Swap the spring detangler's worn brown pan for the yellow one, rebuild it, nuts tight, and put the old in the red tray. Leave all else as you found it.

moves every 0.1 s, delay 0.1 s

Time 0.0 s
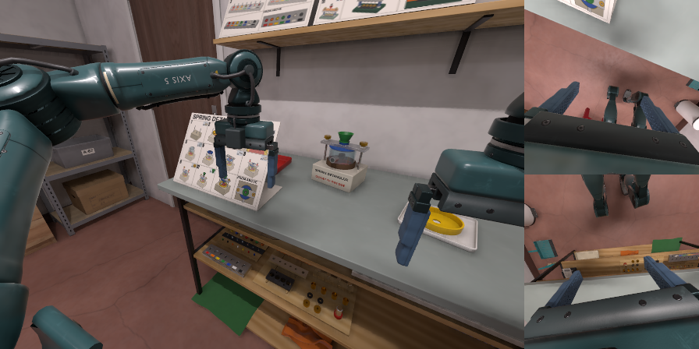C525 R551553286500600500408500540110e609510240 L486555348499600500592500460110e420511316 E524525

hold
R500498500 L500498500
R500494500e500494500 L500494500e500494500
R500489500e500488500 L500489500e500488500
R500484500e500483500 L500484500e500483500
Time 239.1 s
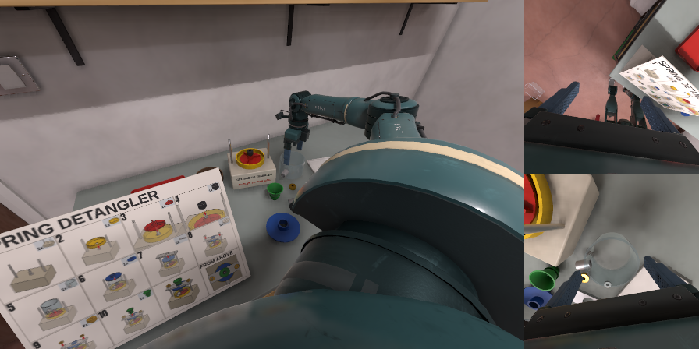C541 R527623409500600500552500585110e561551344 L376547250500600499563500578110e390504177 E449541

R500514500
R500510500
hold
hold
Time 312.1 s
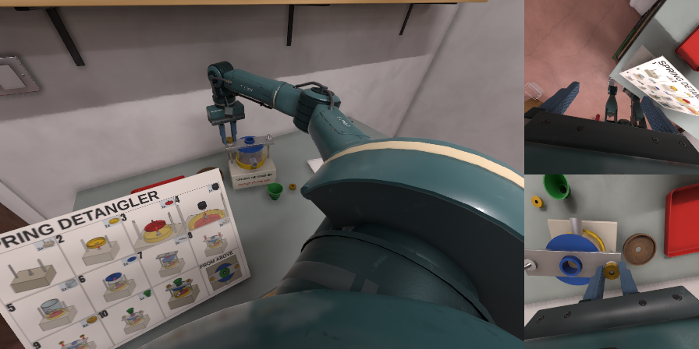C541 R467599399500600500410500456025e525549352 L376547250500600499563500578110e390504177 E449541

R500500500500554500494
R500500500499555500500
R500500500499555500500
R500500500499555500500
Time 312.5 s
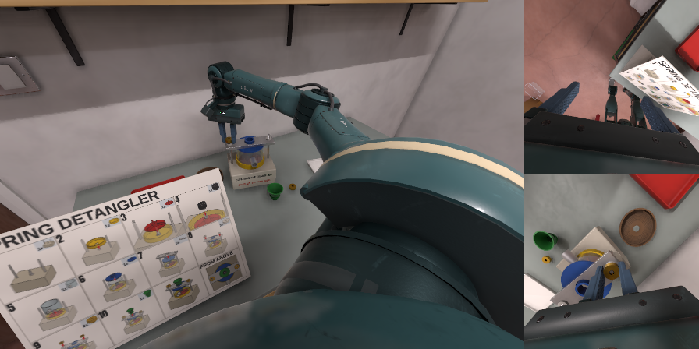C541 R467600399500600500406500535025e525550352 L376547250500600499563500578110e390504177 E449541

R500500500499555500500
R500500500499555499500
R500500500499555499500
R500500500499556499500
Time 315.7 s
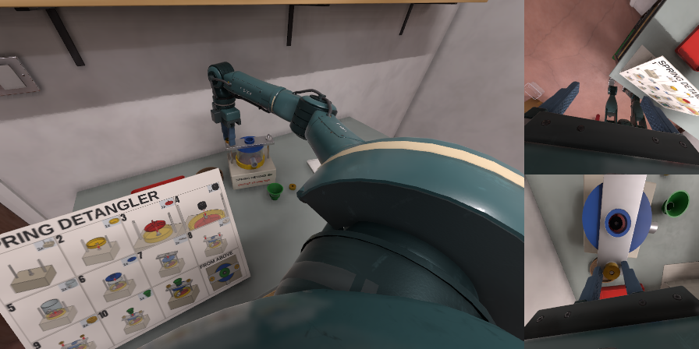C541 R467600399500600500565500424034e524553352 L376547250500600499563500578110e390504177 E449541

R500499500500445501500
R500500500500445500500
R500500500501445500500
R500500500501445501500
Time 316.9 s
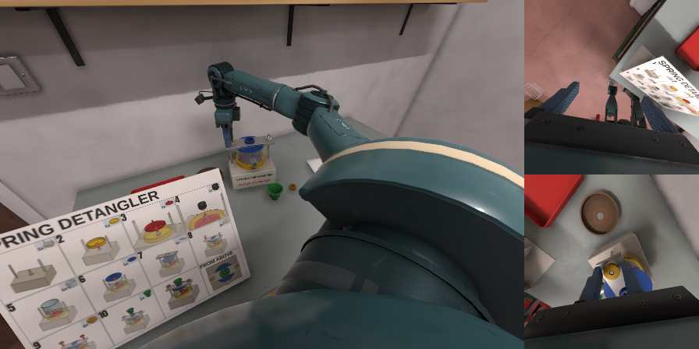C541 R467600399500600500493500600034e525551352 L376547250500600499563500578110e390504177 E449541

R500500500500445500500
R500500500501445500500
R500500500501445501500
R500500500500444501500
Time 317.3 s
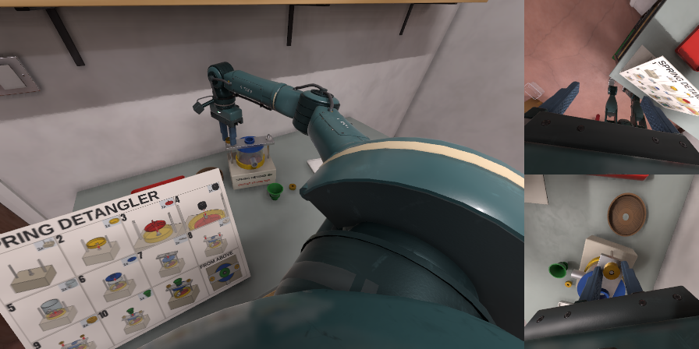C541 R467600399500600500421500562034e525551352 L376547250500600499563500578110e390504177 E449541

R500500500500444500500
R500500500501445500500
R500500500500445500500
R500500500500449500486
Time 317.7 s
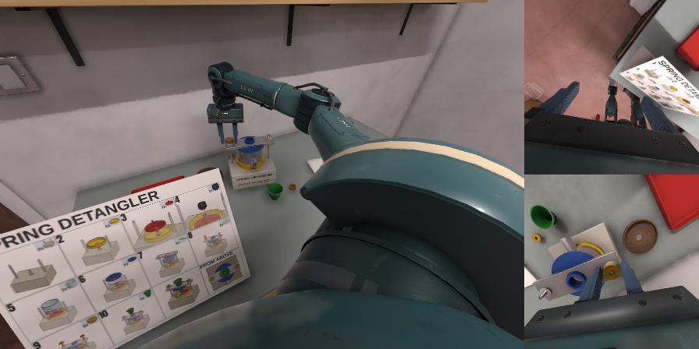C541 R467600399500600500402500482034e525550352 L376547250500600499563500578110e390504177 E449541

R500500500500471500500
R500500500500498500500
R500500500500525500500
R500500500500545500500
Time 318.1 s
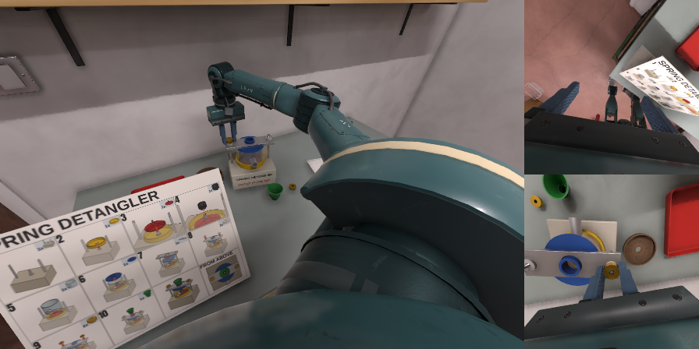C541 R467600399500600500410500456025e525550352 L376547250500600499563500578110e390504177 E449541

R500500500500554500500
R500500500499555499500
R500500500499555499500
R500500500499554500500
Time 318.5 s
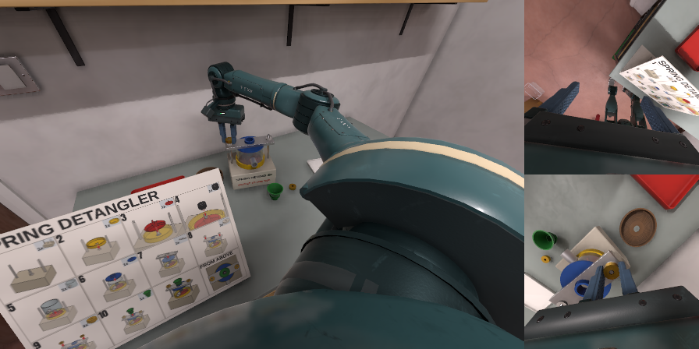C541 R467600399500600500406500534025e525550352 L376547250500600499563500578110e390504177 E449541

R500500500500554500500
R500500500500555499500
R500500500499555499500
R500500500499555500500
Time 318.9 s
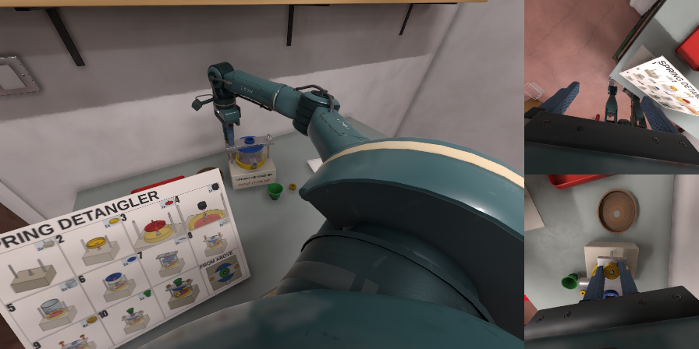C541 R467600399500600500461500592025e525551352 L376547250500600499563500578110e390504177 E449541

R500500500499554500500
R500500500499554500500
R500500500499555500500
R500500500499555500500
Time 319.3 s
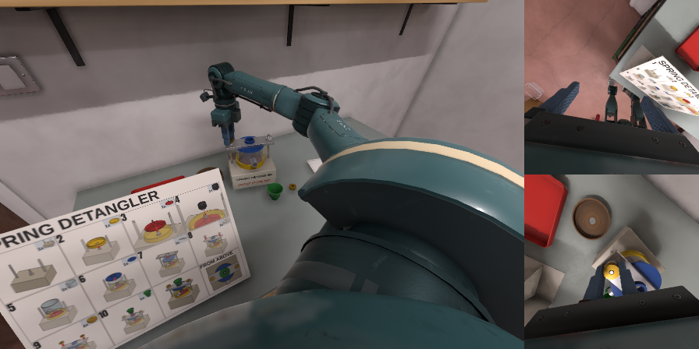C541 R467600399500600501541500591025e525552352 L376547250500600499563500578110e390504177 E449541

R500500500499554500500
R500500500499551500500
R500500500499532500500e500498500
hold
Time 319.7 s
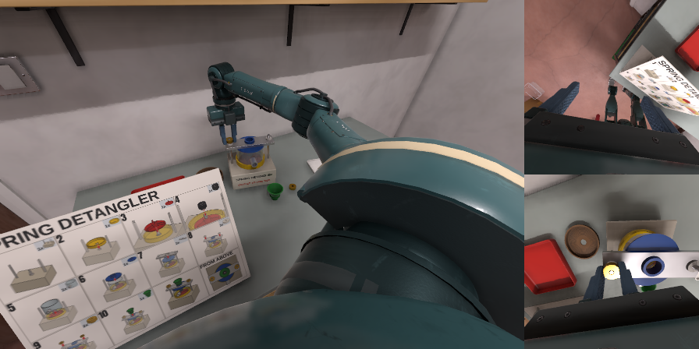C541 R467600399500600500593500538025e525553352 L376547250500600499563500578110e390504177 E449541

hold
hold
R500500500500501500511
hold
hold
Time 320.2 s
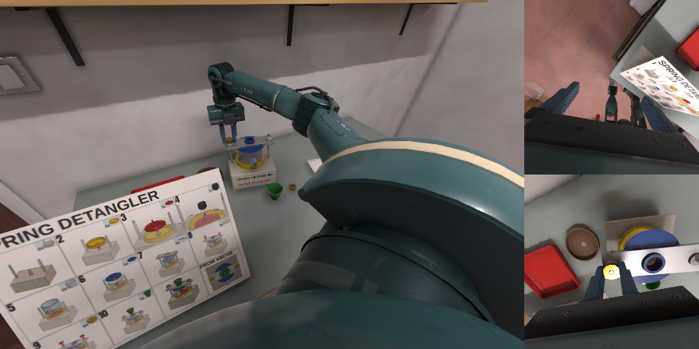C541 R467600399500600500594500535028e525552352 L376547250500600499563500578110e390504177 E449541

hold
hold
hold
R500486500
R502472499
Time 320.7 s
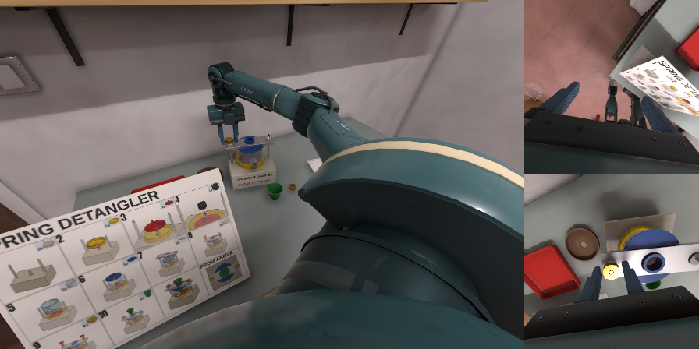C541 R467599399500600500594500534036e525552352 L376547250500600499563500578110e390504177 E449541

R513466496500501500500
R527469492500502500500
R541483489500502500500
R548499486500502500500
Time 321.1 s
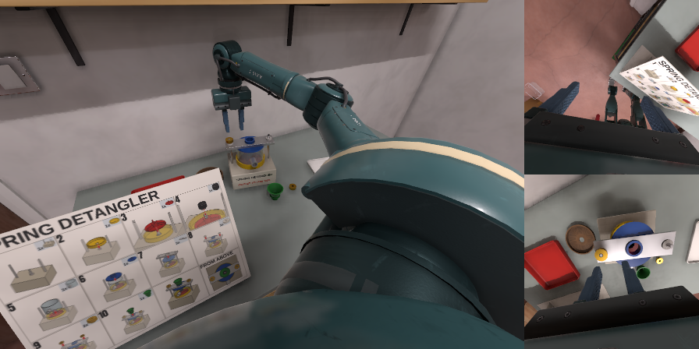C541 R475586397500600501595500532036e531548352 L376547250500600499563500578110e390504177 E449541

R549514486499503500500
R546524487499503500500
R543531487499502500500
R541535488500502499500
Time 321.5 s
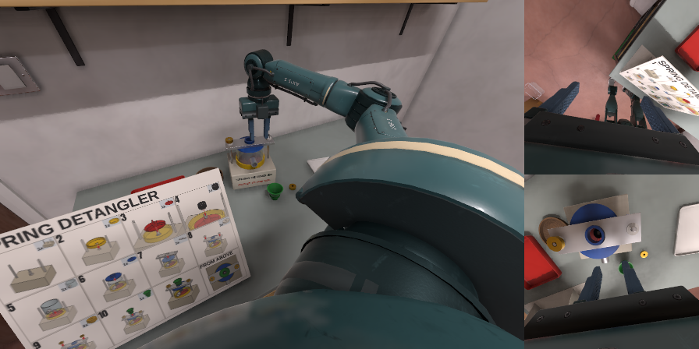C541 R495593391500600501596500529036e553548348 L376547250500600499563500578110e390504177 E449541

R539536489500503499500
R539536489
R539536489500502500500
R537537489500503500500
